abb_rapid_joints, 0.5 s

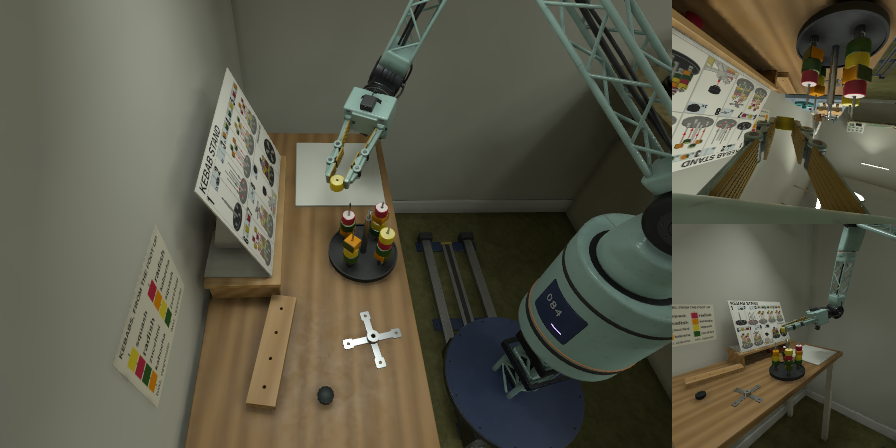R joints 60 51 109 64 83 18, 595 -379 220, 59 76 -26, -79 61 0, 32. Torso joints 158. Base. Camera 821 286 874, -20 -61 -77, -96 26 5
MoveAbsJ [60.2,51.4,109.2,64.2,83.0,18.0], vmax, fine, tool0;
g_MoveTo 32.4;
Set_torso [157.7];
Set_base [0.0,0.0,0.0];

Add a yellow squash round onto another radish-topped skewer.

MoveAbsJ [58.3,54.0,105.5,55.2,87.6,17.3], vmax, fine, tool0;
g_MoveTo 0.1;
Set_base [0.1,0.1,0.0];
